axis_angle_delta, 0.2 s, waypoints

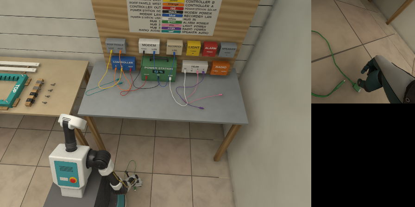R 236 -348 61, -4 13 -99, 50 -86 -14, 9, tips 15 30 124, 15 64 126, 6 44 74, -10 40 66, -22 39 59. Base. Camera -360 -560 2168, 60 5 -80, 10 -100 1

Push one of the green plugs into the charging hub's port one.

position: 0.0 0.0 0.0; rotation: 0.33 0.79 0.52 0.5; gripper: 0.8; thumb: 0.0 0.0 0.0; index: 0.1 -0.1 -0.1; middle: 0.0 0.0 0.0; ring: 0.0 0.0 0.0; little: 0.0 0.0 -0.1
base: -9.4 -9.4 21.3
